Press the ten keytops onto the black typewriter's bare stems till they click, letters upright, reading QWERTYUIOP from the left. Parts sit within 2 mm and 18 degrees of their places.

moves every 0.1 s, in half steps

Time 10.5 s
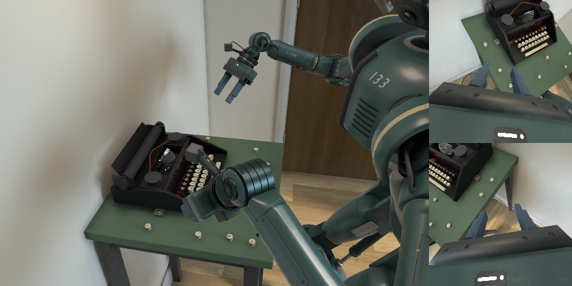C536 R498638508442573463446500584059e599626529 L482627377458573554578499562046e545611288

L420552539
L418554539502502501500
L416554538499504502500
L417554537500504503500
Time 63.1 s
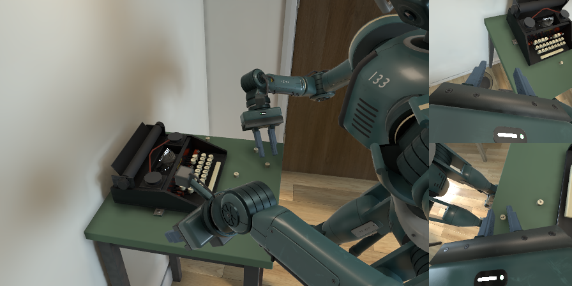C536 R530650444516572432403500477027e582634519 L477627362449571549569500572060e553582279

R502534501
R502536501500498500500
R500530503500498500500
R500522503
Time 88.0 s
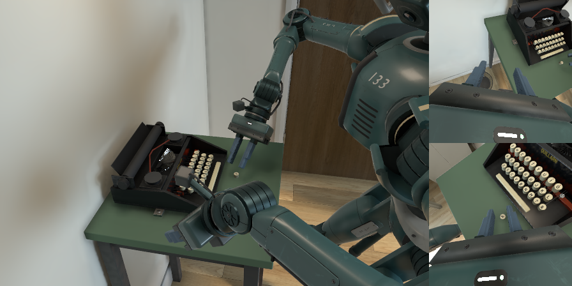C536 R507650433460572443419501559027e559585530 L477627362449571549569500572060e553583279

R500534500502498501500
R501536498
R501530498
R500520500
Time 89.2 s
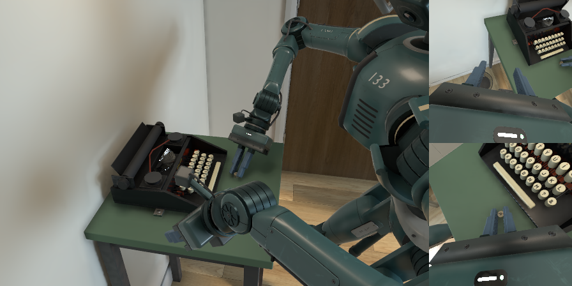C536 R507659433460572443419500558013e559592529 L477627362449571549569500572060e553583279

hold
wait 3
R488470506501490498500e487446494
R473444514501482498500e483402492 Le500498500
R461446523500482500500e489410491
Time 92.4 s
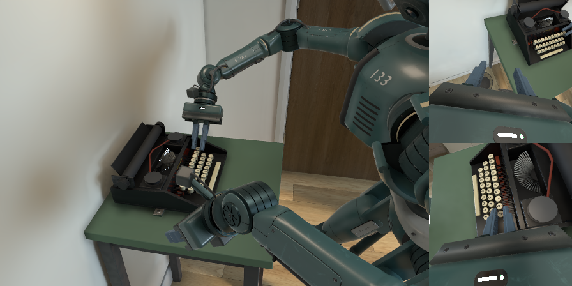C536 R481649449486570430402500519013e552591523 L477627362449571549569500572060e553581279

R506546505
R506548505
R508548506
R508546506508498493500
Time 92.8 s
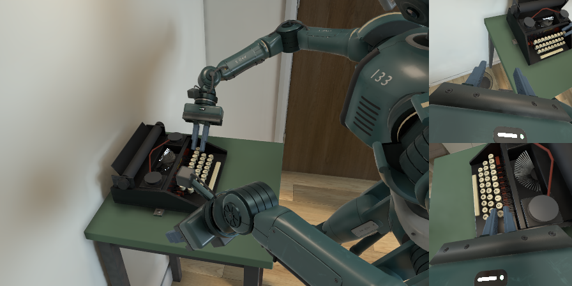C536 R481650449486569429402499519014e553592524 L477627362449571549569500572060e553581279

hold
hold
R503520502
R500504500507500495510
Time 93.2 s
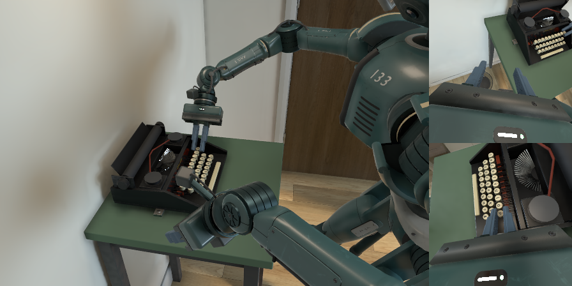C536 R481650449488571430402501518014e552592523 L477627362449571549569500572060e553581279

R500498500505500497508
hold
hold
hold
hold
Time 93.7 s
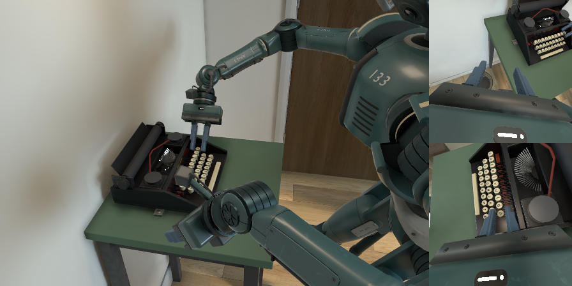C536 R481650449488572431402501518021e552591523 L477627362449571549569500572060e553581279

R500474500
R500448497500502500540
R506438489503508500540
R513442477505516497540
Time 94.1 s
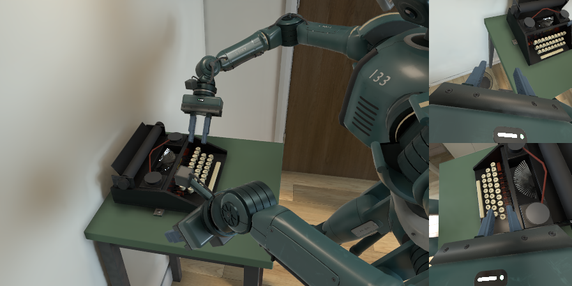C536 R482641448486573433402501521031e552586524 L477627362449571549569500572060e553581279

R520450465507520498540e505442504
R524460457506520499539
R523470462506516499500
R517480472504512498500
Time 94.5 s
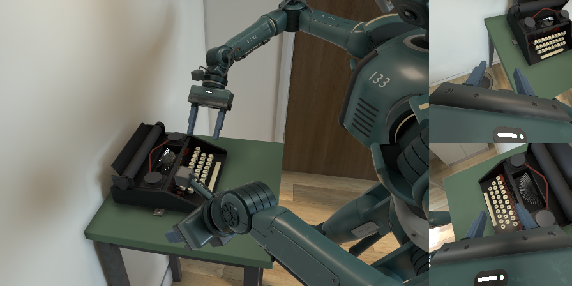C536 R486632440478576439406501534067e553575524 L477627362449571549569500572060e553582279

R508490486
hold
R500500500
hold
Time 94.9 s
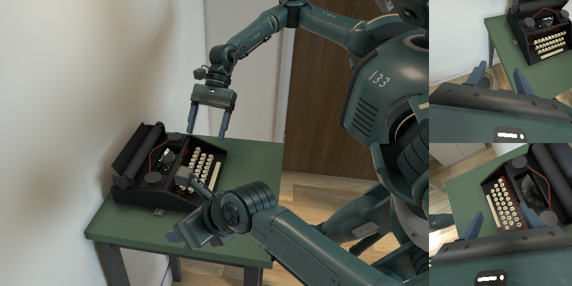C536 R487631439477577440407501537079e553573524 L477627362449571549569500572060e553582279

hold
hold
hold
hold
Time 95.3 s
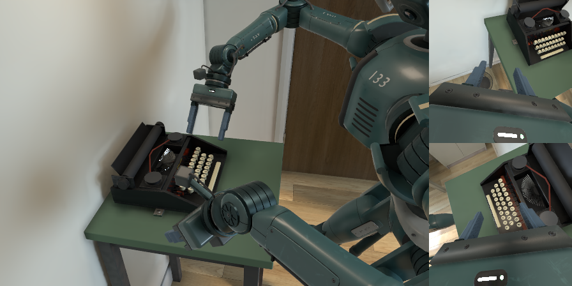C536 R487631439477577440407501537079e553573524 L477627362449571549569500572060e553582279

hold
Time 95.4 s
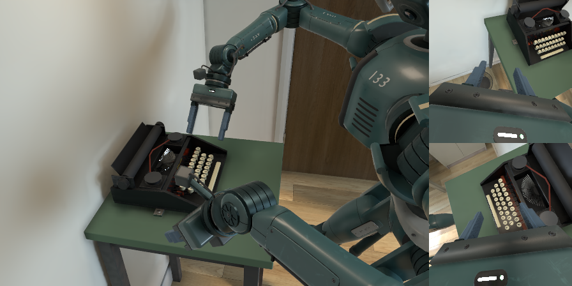C536 R487631439477577440407501537079e553573524 L477627362449571549569500572060e553582279

hold
hold
hold
hold
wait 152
done
